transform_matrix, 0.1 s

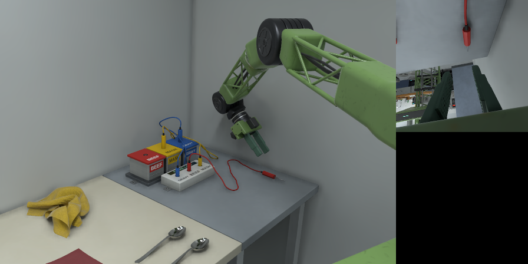R 930 -274 93, -70 -22 -68, 34 -94 -5, 37. Base. Camera -143 628 662, 81 -48 -34, -50 -87 3
matrix: 0.625 0.338 -0.703 0.930 0.265 -0.940 -0.216 -0.274 -0.734 -0.052 -0.677 0.093; gripper: 0.037
base: 0.000 0.000 0.000

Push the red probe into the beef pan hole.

matrix: 0.606 0.338 -0.720 0.928 0.222 -0.941 -0.255 -0.283 -0.764 -0.006 -0.645 0.086
